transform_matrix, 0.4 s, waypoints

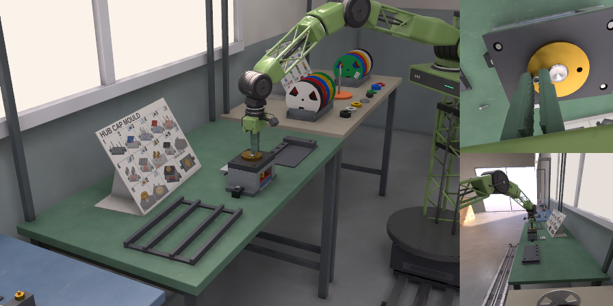R 1102 246 114, 0 0 -100, 71 71 0, 9. Base. Camera 1748 1817 788, -31 -88 -37, -94 34 -2
matrix: -0.709 0.705 -0.003 1.102 0.705 0.709 0.005 0.246 0.005 0.001 -1.000 0.114; gripper: 0.009
base: 0.000 0.000 0.000

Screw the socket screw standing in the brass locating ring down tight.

matrix: -0.131 0.991 0.002 1.101 0.991 0.131 0.006 0.245 0.005 0.002 -1.000 0.114; gripper: 0.000
